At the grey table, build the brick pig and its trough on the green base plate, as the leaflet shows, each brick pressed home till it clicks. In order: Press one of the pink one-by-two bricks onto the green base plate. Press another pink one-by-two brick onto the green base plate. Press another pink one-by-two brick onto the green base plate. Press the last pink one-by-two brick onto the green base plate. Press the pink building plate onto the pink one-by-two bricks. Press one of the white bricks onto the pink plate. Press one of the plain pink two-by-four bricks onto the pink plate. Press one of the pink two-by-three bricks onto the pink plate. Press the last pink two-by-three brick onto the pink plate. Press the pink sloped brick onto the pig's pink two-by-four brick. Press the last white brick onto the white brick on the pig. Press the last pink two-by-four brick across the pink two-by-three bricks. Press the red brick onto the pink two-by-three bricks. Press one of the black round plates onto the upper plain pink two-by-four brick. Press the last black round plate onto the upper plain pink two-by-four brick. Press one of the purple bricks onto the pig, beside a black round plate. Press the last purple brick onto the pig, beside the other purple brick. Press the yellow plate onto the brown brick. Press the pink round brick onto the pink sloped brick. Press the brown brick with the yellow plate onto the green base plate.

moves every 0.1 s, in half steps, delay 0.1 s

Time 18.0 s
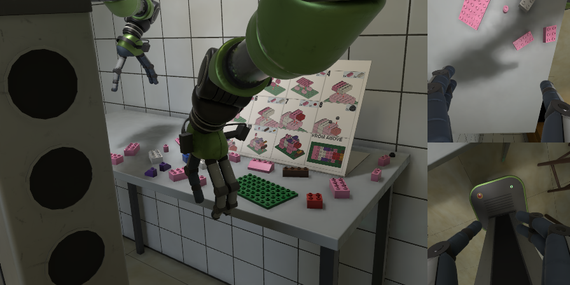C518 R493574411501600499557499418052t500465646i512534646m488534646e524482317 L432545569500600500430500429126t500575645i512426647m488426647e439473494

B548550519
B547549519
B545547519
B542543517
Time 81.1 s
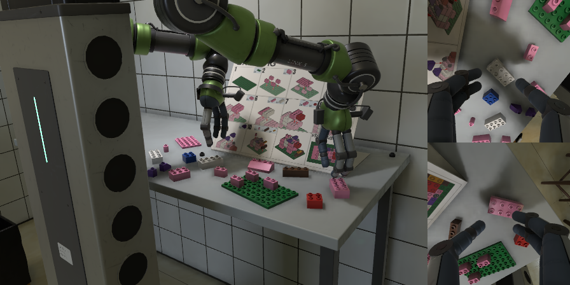C518 R560580453500600500522500403042t500470646i512529646m488529647e487490412 L496574503500600501460501408052t500535646i512466646m488466646e424493492

B476501442
B480501453
B488500470
hold
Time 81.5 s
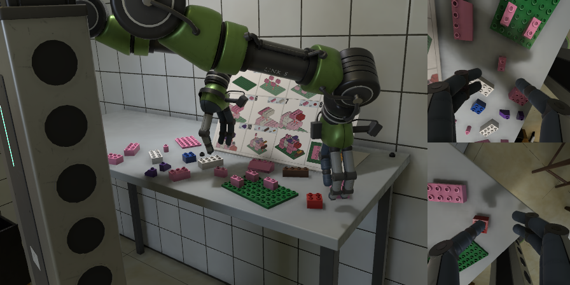C518 R553580427501600501506501400042t500470646i512529646m488529647e475490400 L497574487500600502445502416052t500535646i512466646m488466646e426493489

hold
L504502503498500501500
hold
R497498499
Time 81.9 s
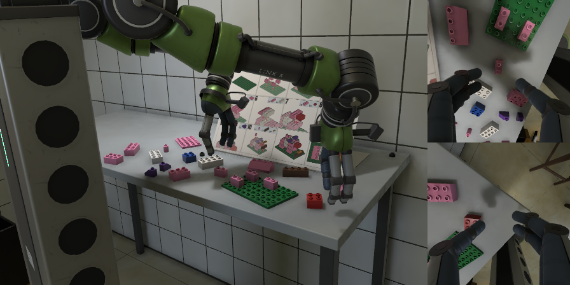C518 R553580425500600500504500400042t500470646i512529646m488529647e474490399 L498574486500600501444501417052t500535646i512466646m488466646e426493489

hold
hold
hold
hold
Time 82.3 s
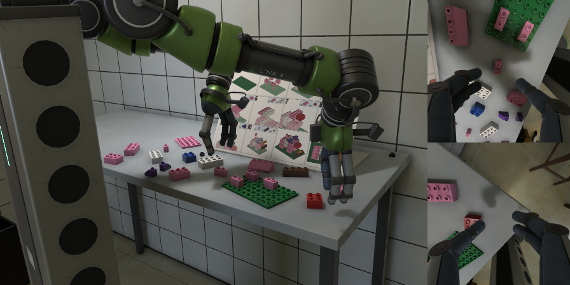C518 R552580425500600500504500400042t500470646i512529646m488529647e474490399 L498574485500600501444501417052t500535646i512466646m488466646e426493489

L500512500t500498500i500501500m500501500
L500526500t500495500i500505500m500505500
L499546498t500495500
L500558500t500495500
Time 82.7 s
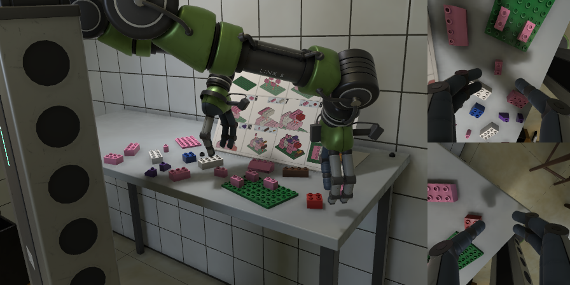C518 R552580425500600500504500400042t500470646i512529646m488529647e474490399 L498576485500600501444501417049t500533646i512467646m488467646e427493489

L500560500t500495500i500504500m500504500
L500554500t500495500i500504500m500504500
L500544500499498498500t500495500i500504500m500504500
L500534500t500495500i500504500m500504500
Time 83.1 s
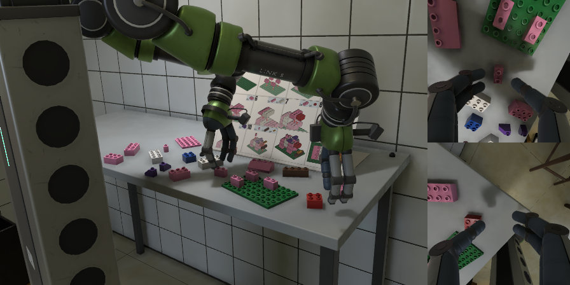C518 R552580425500600500504500400042t500470646i512529646m488529647e474490399 L498585485500600501444501417038t500527646i512472646m488472646e431492490

L497522499t500495500i500504500m500504500
Lt500495500i500504500m500504500
Lt500495500i500504500m500504500
Lt500495500i500504500m500504500
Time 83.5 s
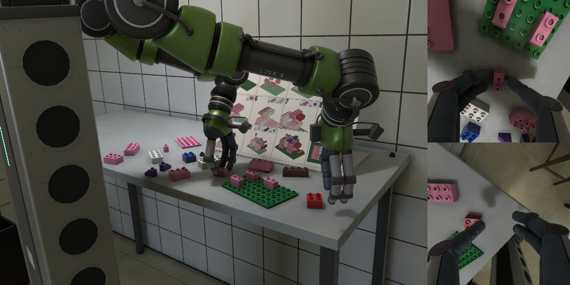C518 R552580425500600500504500400042t500470646i512529646m488529647e474490399 L498590485500600500444501417027t500521646i512477646m488477646e433492490

Lt500495500i500504500m500504500
Lt500495500i500504500m500504500
Lt500495500i500504500m500504500
Lt500495500i500504500m500504500
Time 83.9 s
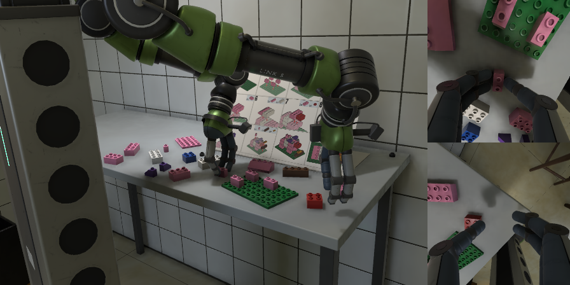C518 R552580425500600500504500400042t500470646i512529646m488529647e474490399 L498590485501600500444501417017t500515646i512481646m488481646e433492490

Lt500499500i500504500m500504500
L498500501t500495498i500503499m500503499
Lt500486493i500510496m500510496
Lt500478488i500516493m500516493
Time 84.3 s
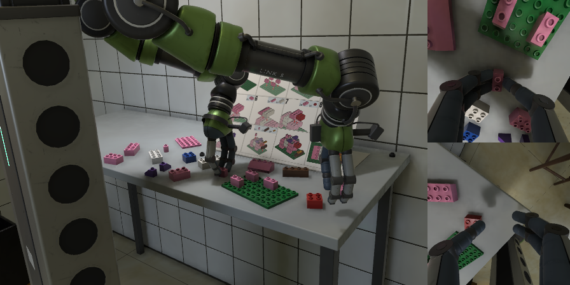C518 R552580425500600500504500400042t500470646i512529646m488529647e474490399 L498590485501600500444501417012t500513646i512484647m488484647e433492490

Lt500477487i500517492m500517492
Lt500478488i500518492m500518492
R503498501 L499492498t500479489
R511498506 L499482498
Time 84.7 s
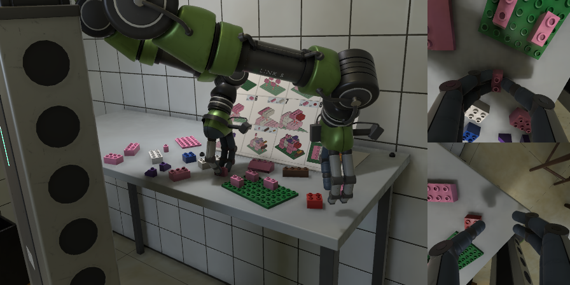C518 R552580425500600500504500400042t500470646i512529646m488529647e474490399 L498590486501600501444501417009t500510644i512484646m488484646e433492490

R527498511 L500466496500502500500
R546500518 L501450493500504500500
R553500519 L513442472502510499500
R549498519 L532444436502518499500
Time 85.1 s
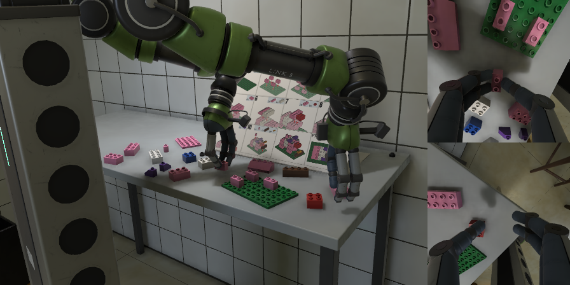C518 R557580427500600500504500400042t500470646i512529646m488529647e477491399 L499584485501600501443501418009t500511644i512484646m488484646e431492490

R535498512 L553456402504526498500
R519498507500500500500 L568476373504534498500
L569500366504536498500
L566518372503534496500
